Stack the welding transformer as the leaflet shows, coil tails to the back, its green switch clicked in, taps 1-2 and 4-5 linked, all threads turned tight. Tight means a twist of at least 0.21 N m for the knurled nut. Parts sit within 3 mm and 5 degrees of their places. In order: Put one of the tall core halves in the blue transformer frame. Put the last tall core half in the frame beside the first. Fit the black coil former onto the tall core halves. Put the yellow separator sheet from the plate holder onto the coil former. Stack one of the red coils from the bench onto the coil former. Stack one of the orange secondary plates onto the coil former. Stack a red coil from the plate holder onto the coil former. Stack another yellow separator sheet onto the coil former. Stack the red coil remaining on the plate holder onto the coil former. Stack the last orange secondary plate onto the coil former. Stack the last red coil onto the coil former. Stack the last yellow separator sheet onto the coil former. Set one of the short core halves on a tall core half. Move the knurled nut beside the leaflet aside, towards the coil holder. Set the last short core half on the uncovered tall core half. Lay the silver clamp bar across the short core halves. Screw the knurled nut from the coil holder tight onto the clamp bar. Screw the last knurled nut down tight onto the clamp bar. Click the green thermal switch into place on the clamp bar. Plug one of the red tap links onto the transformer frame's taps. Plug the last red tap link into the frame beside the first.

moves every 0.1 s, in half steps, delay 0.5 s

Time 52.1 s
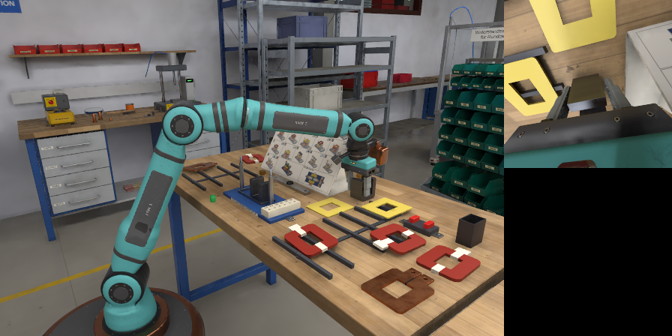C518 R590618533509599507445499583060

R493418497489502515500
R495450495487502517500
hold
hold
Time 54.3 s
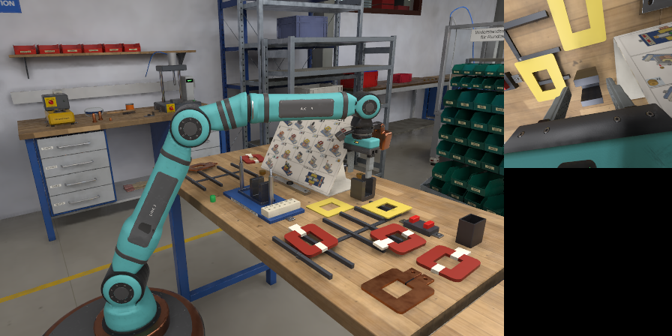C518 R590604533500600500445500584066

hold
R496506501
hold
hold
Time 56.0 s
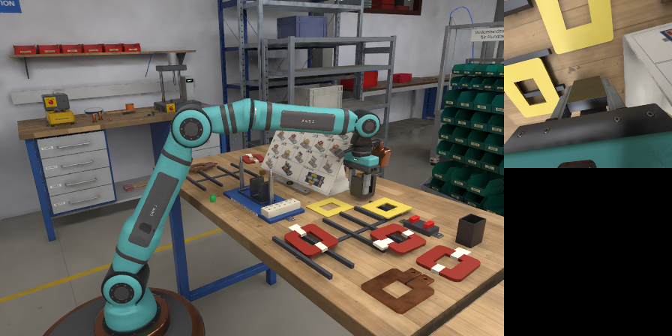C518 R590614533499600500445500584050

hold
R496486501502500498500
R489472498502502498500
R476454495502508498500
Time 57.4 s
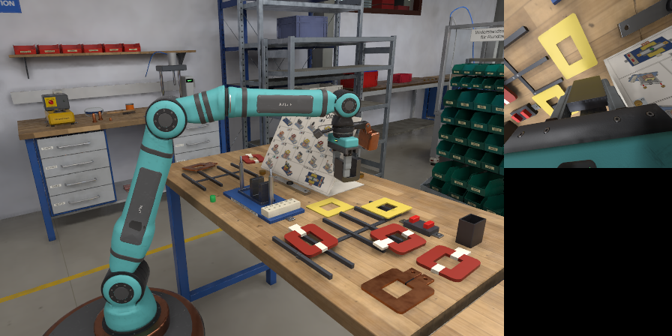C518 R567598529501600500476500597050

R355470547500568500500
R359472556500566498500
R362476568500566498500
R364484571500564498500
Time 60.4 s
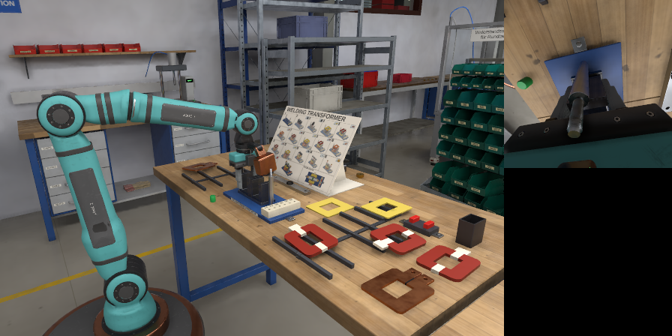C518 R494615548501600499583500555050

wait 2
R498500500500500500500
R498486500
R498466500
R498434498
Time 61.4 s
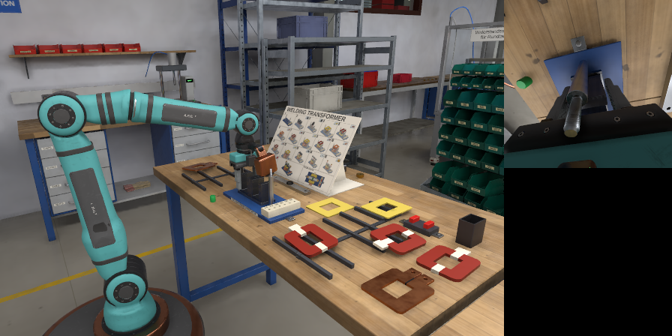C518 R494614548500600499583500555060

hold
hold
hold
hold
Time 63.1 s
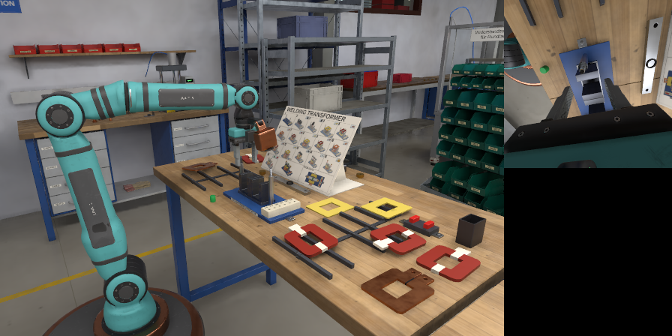C518 R494594548500600499583501555060

B482439500
B481436501
B481435501
B481437500
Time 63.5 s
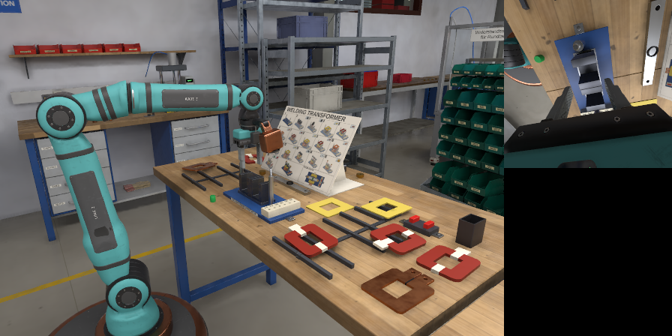C518 R501594537500600499583500555060

B482441500
B484447500
B487454500
B490464500
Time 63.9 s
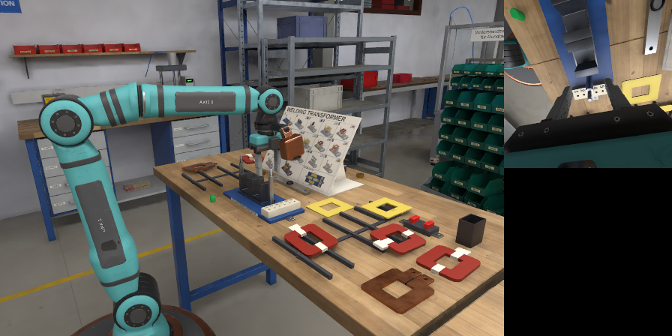C518 R516594515500600499583501555060

B493475500
B496487500
hold
hold
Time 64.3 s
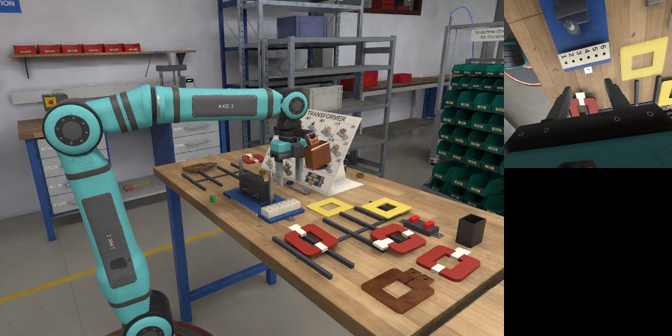C518 R530594494500600500583501555060

hold
hold
R503480497
R515462495
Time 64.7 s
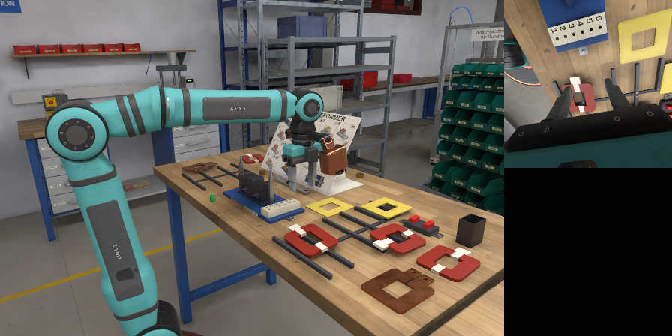C518 R536594486500600500583501555060

R552454484
R594458473500500500514
R629472463
R648484458
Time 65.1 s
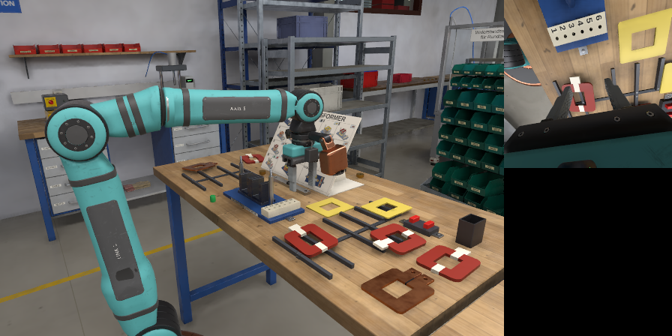C518 R535594486500600499583501555060

R654496455
R656502455
R656506455
R656510455
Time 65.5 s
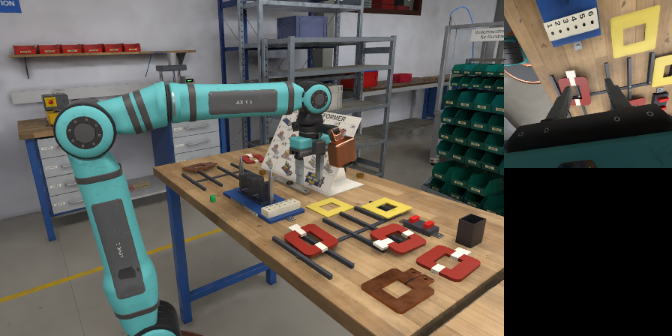C518 R546587484500600500583501555074

R656510455
R654512455
R654514455
R654516455
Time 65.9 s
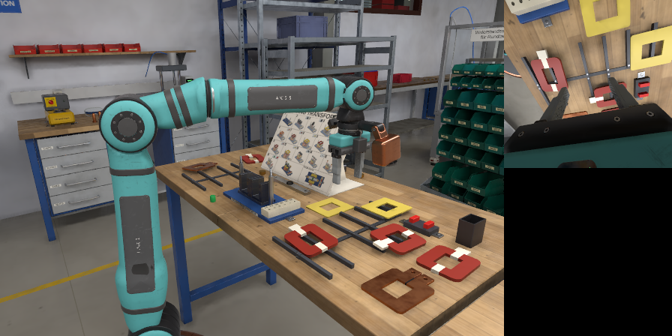C518 R572586476499600500583501555074

R654520457
R652526458
R645534459
R629540463
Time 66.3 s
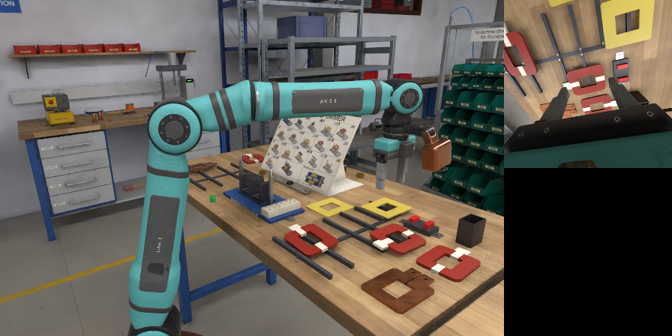C518 R599588469499600500583501555074

R596542470
R560540482
R527526492
hold
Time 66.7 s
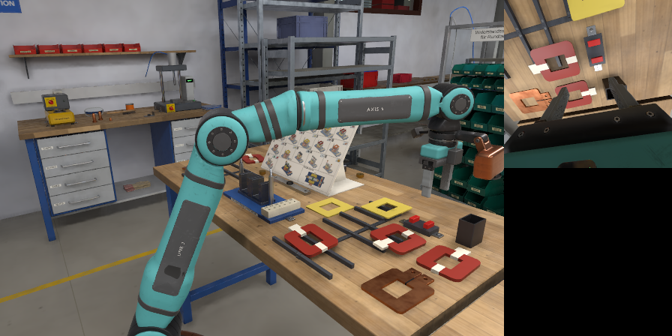C518 R625592462499600500583501555074

hold
hold
hold
R496512501502504500500
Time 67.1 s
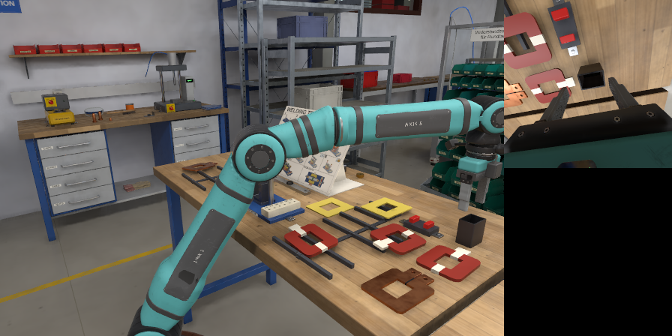C518 R641599457499600500583501555074

R496528501
R496542501502504500500
R498544500
R498538500500502498500
R498526500
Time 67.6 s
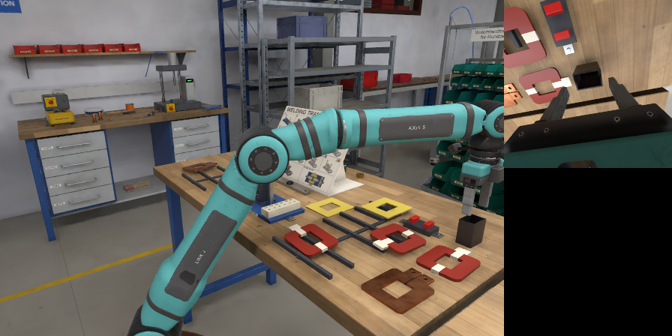C518 R642601457500600499583501555074

hold
hold
hold
R498498498500500500460
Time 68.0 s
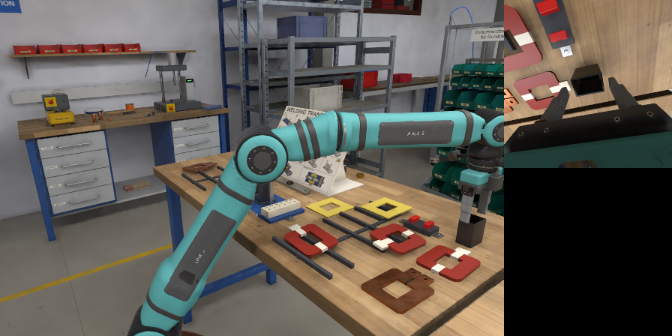C518 R642608457500600500584500553074

R498498498500500500460
R498498498500500500460
R498498500500500500490
R498494500500500500490
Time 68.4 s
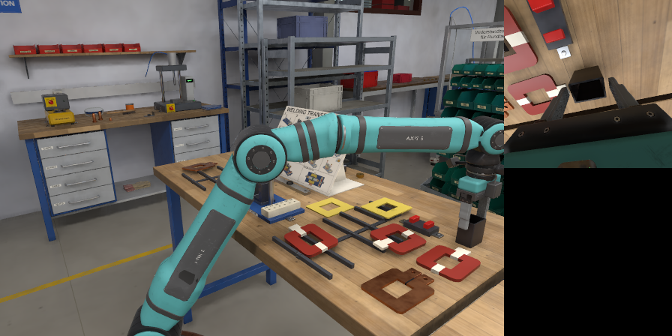C518 R642610457500600500585500553074

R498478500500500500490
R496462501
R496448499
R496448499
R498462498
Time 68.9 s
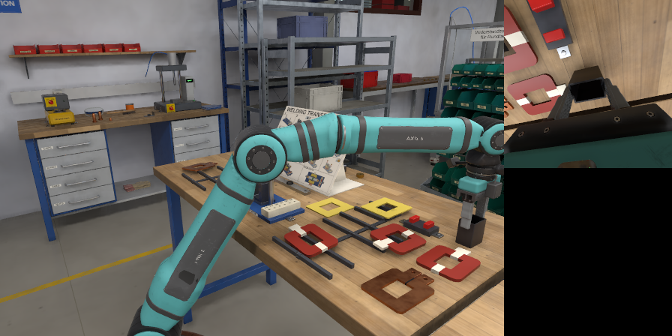C518 R642610457500600500585500553056

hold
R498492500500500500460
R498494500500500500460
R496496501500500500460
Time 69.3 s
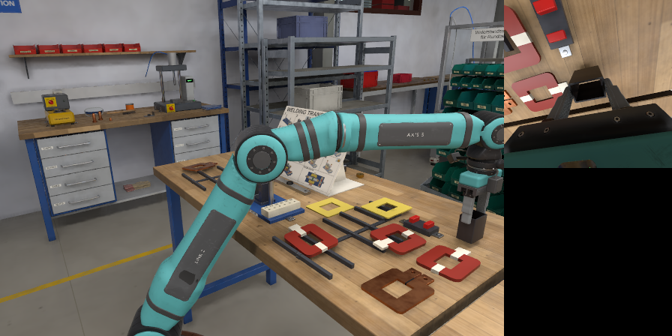C518 R642605457500600500585500553058

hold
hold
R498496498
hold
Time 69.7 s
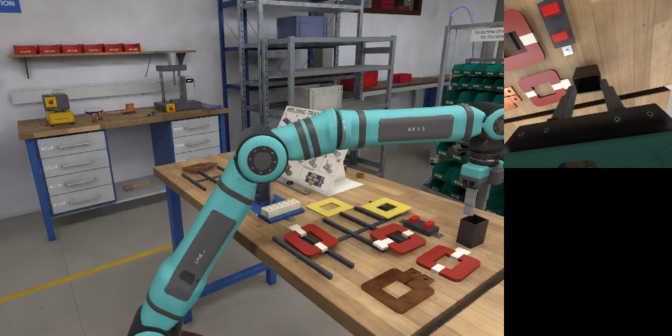C518 R642602457500600500585500553030

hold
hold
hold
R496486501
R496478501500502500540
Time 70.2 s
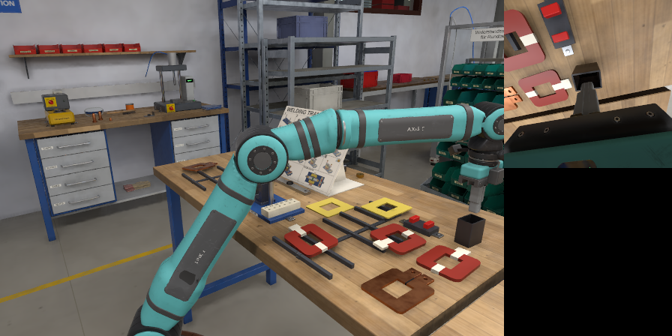C518 R642602457500600500585500553000

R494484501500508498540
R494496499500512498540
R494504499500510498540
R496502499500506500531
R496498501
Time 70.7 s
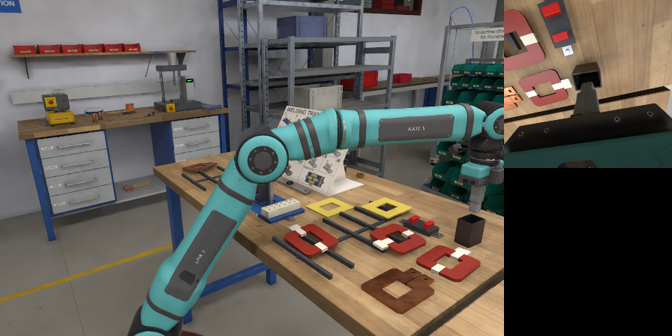C518 R642600457500600500585500553003

hold
hold
hold
hold
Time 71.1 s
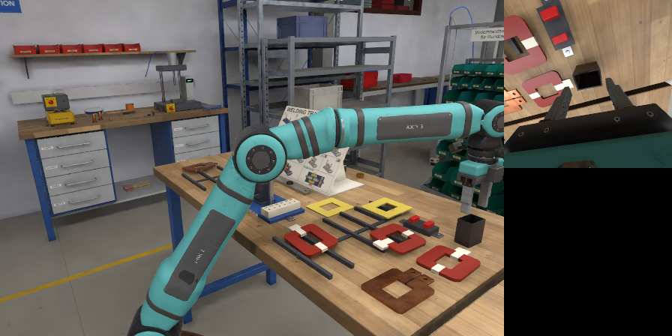C518 R642600457501600500588499548074

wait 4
R498510500
R498526500
R498542500
R498546500
R496538501
R496526501
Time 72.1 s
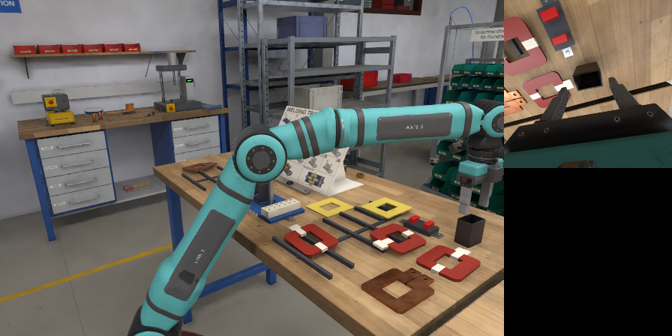C518 R642601457500600500588500548074

hold
hold
R498498498
R498498498500500500460
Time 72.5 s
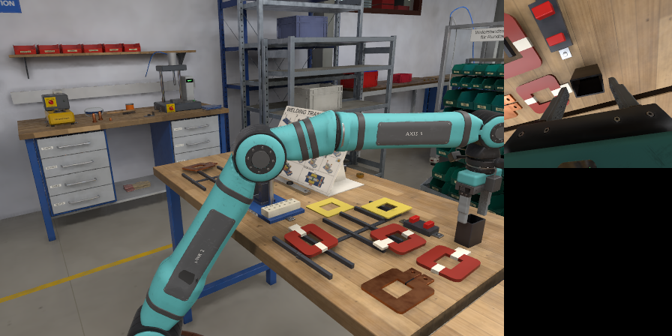C518 R642608458500600500588500548074

R498498498500500500460
R498496500500500500460
R498496500500500500490
R498494500500500500490
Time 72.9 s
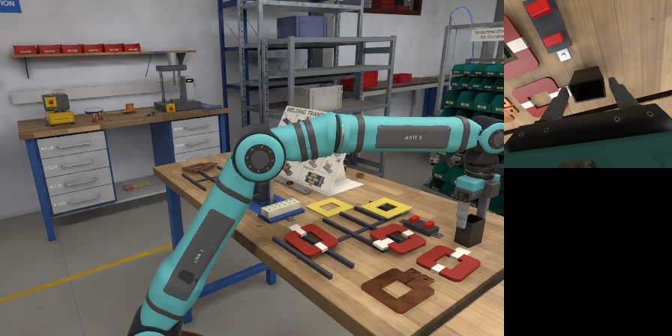C518 R642610458500600500588500548074

R496478499500500500490
R496460499
R496448499
R498446500
R498462500
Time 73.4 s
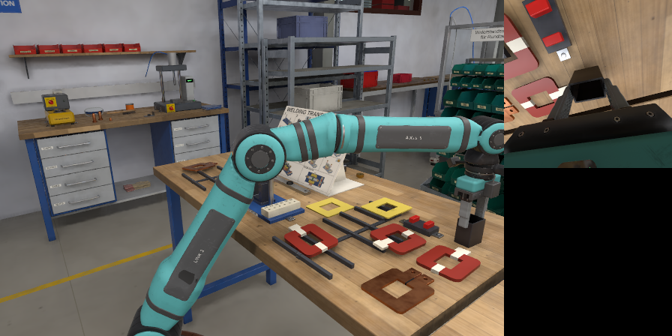C518 R642610458500600500588500548056

hold
hold
hold
R489480505
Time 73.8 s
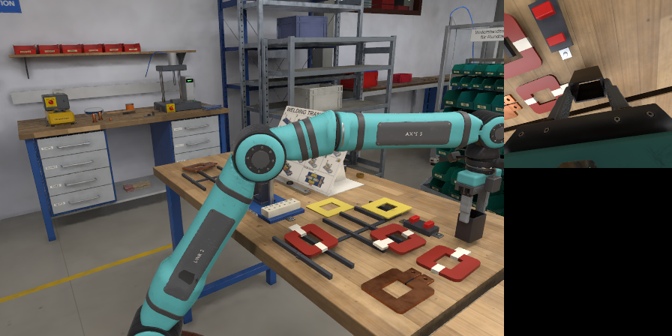C518 R641604458500600500588500548056

R476462512
R445442529
R414434546500498500500
R389436562
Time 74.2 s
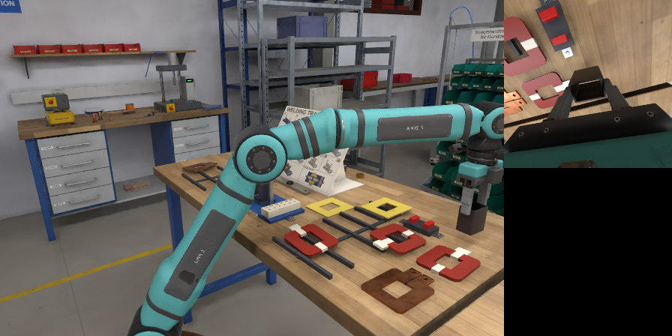C518 R642601458500600500588500548056

R376446569
R370456570502498500500
R367462573
R365464573500496500500
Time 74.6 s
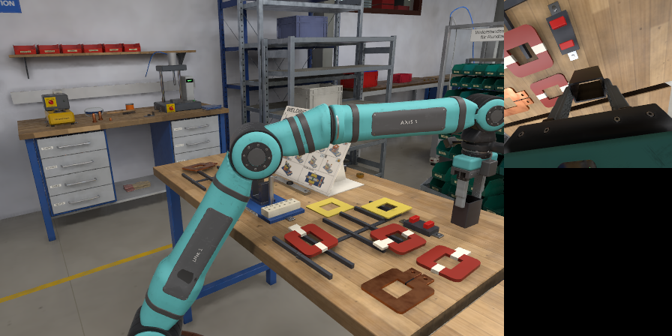C518 R635594462500600500588500548056

R365466573
R365468573
R365470573502498502500
R365472573502498502500
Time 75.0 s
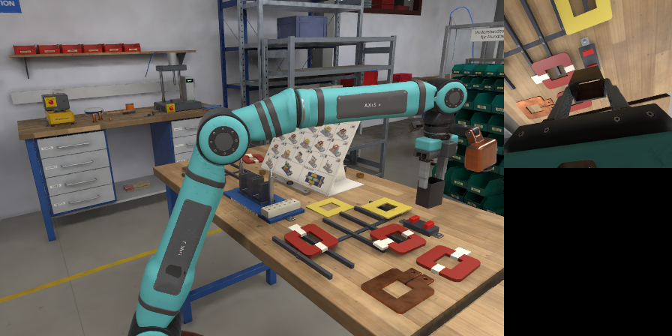C518 R613586473501600500587499549056

R365472573
R365472575500496502500
R365470575
R365470575
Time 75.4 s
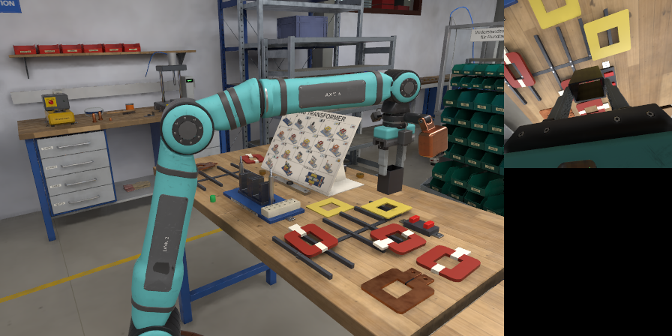C518 R591581486501600500586499550056

R365472575500498500500
R365472575
R365472575502498500500
R365474573502498502500
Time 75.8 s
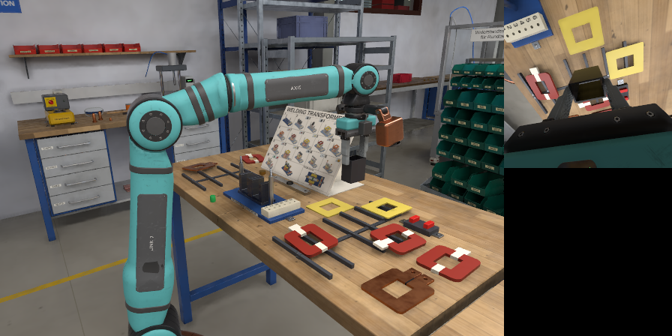C518 R568577499500600500586500552056

R365476573502496502500
R365484575
R363492576
R365506575500498502500
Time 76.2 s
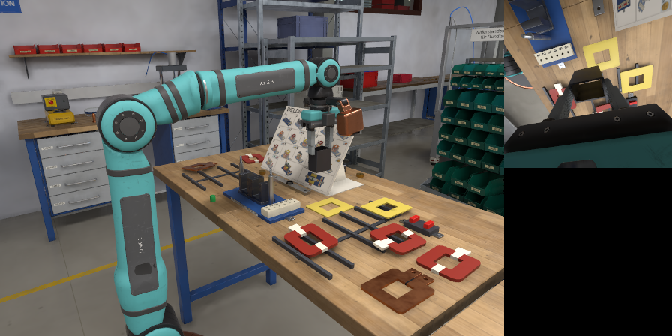C518 R546573511501600499585499552056

R371524572
R393554561500498502500
R418578547
R451582527502498502500
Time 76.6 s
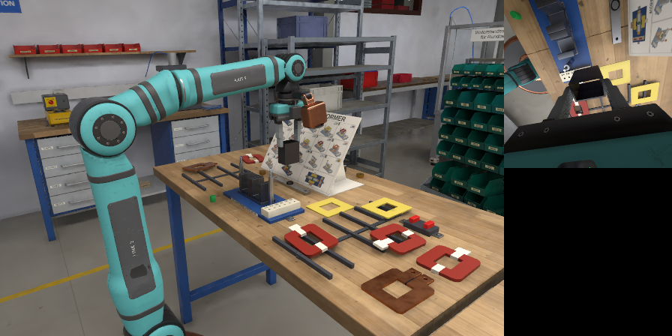C518 R523570524501600500584499554056

R476566512
R492538502
hold
hold
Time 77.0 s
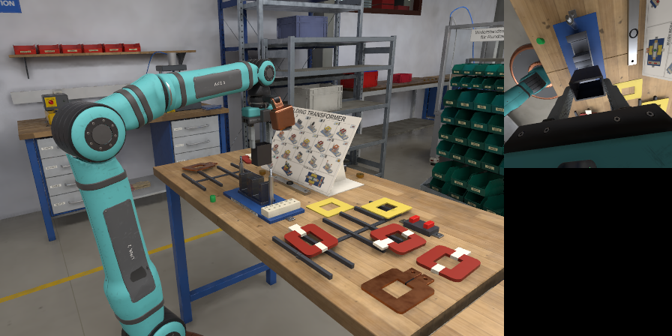C518 R504578535501600500584500555056

hold
hold
hold
hold
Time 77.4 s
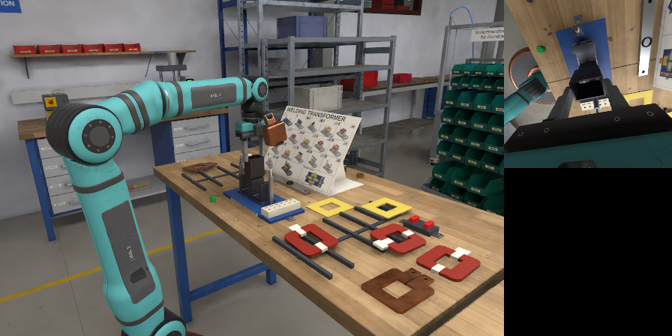C518 R501587536500600500583500555056

R500500498
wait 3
R500500500
R502502502
R502506502
R500508500
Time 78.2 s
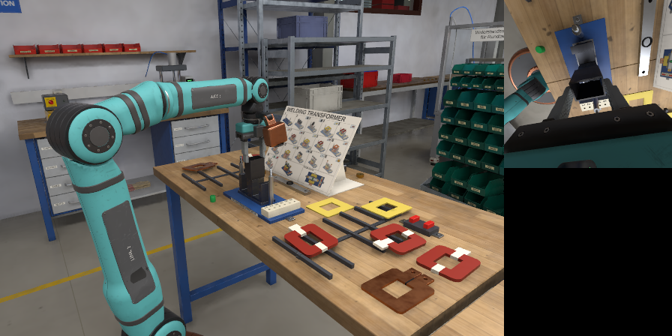C518 R501587536500600501583500555056

hold
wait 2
R500510498
R500524498
R500538498
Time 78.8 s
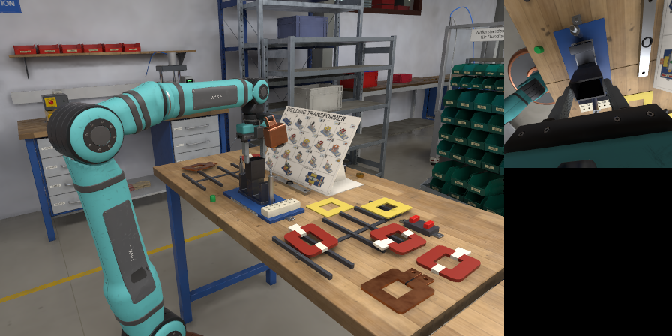C518 R502588537500600500583500555056

R498544498
R498546498
R498546498
R500538498
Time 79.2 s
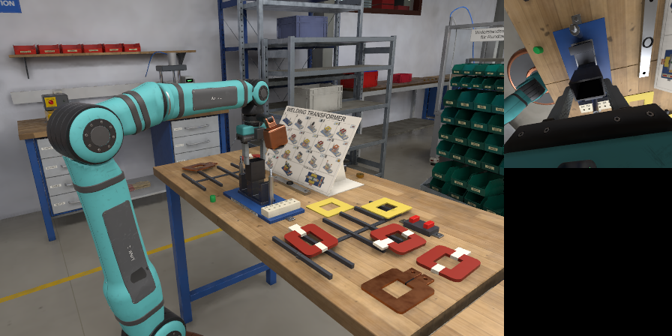C518 R502590536500600500583500555056

R500528498
hold
hold
hold
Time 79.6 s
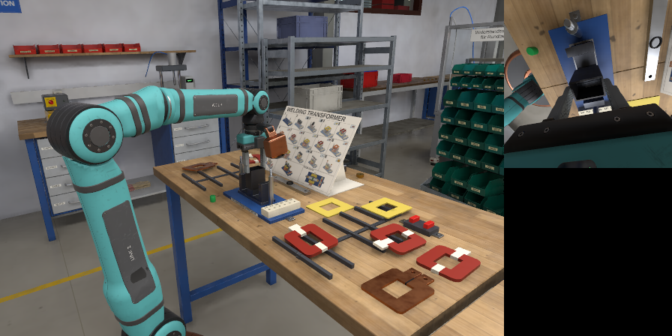C518 R502598537500600500583500555056

R498498498500500500511
hold
hold
hold
